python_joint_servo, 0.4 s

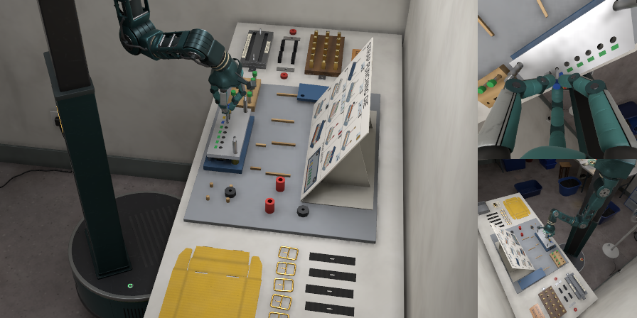R joints 62 -1 117 35 -94 126, 281 -246 124, 0 0 -100, -100 -1 0, 6, tips 0 -12 151, 9 5 152, -10 6 151. Torso joints 841. Base. Camera -193 -1729 1358, 24 70 -68, 94 -34 -2
arm.servo_j([1.086, -0.020, 2.038, 0.614, -1.639, 2.206])
arm.gripper.move(0.006)
arm.move_thumb(0.000, -0.012, 0.151)
arm.move_index(0.009, 0.005, 0.152)
arm.move_middle(-0.010, 0.006, 0.151)
torso.move(0.841)
base.move(0.000, 0.000, 0.000)

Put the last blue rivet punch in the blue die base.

arm.servo_j([1.086, -0.034, 1.988, 0.612, -1.587, 2.168])
arm.gripper.move(0.000)
arm.move_thumb(0.000, -0.002, 0.146)
arm.move_index(-0.004, -0.003, 0.144)
arm.move_middle(0.002, -0.003, 0.144)
